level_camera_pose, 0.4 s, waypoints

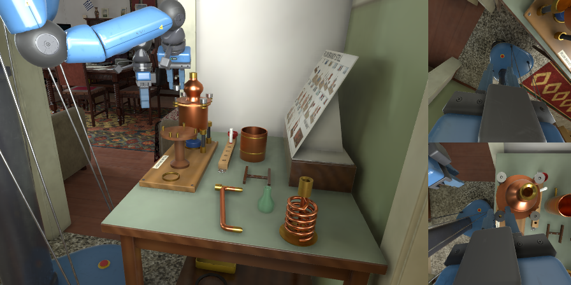R -118 147 921, -1 89 46, 100 0 3, 24. L -259 246 1056, 0 100 0, 31 0 -95, 29. Base. Camera 1176, 1 35 94, 100 -2 0
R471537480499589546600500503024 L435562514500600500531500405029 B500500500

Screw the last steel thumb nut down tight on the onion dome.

R470539481497589546600500507000 L435561514
